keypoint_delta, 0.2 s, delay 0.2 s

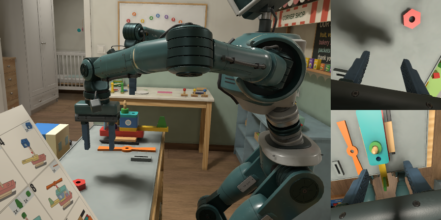R -116 187 1056, -1 100 2, -3 -2 100, 62. L -172 289 740, 2 100 1, -100 2 4, 57. Base. Camera 391, 1 24 97, 100 -3 0

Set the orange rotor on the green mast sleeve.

R495513410499499499499500499 L462518435503501472496501525 B500500500
